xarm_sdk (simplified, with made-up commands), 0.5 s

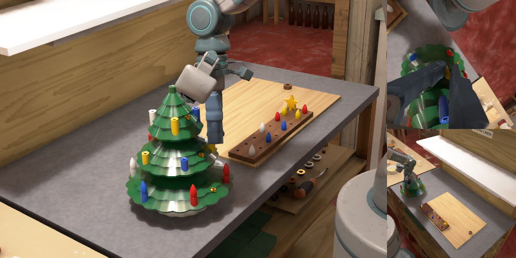R 344 253 159, -19 16 -97, -74 63 25, 13. Camera -447 891 690, 72 -53 -45, -61 -79 -6
arm.set_servo_cartesian([344.4, 252.5, 158.8, 165.5, -0.3, -130.3])
arm.set_gripper_position(122)

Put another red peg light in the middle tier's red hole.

arm.set_servo_cartesian([343.4, 253.6, 167.3, 165.4, -0.3, -130.3])
arm.set_gripper_position(263)
